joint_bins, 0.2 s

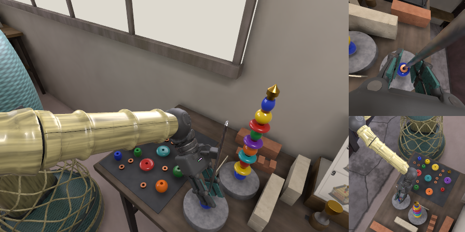R joints 110 15 58 90 68 72 -73, 912 -15 93, 59 -29 -75, -44 -90 1, 30. Torso joints 558. Camera 895 -329 605, -24 75 -61, 94 33 3

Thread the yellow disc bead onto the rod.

130 128 128 133 128 130 132 68 128
